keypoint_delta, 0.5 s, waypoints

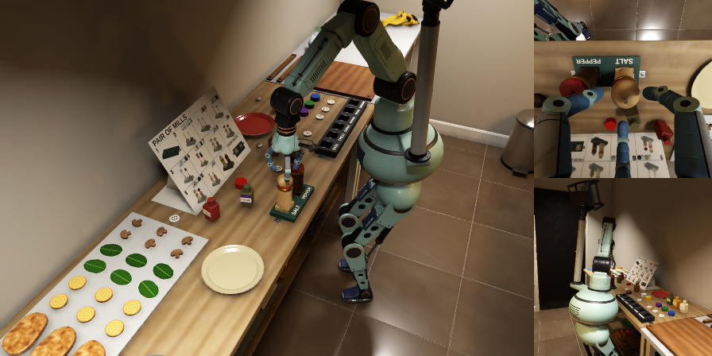R 53 914 1177, 0 100 -1, -83 0 -56, 64, tips 0 -40 147, 35 20 147, -35 20 147. Base. Camera 1088, -1 63 78, 100 1 0

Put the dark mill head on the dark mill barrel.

R490490590510500506490500494t500495500i504502500m496502500 B500500500
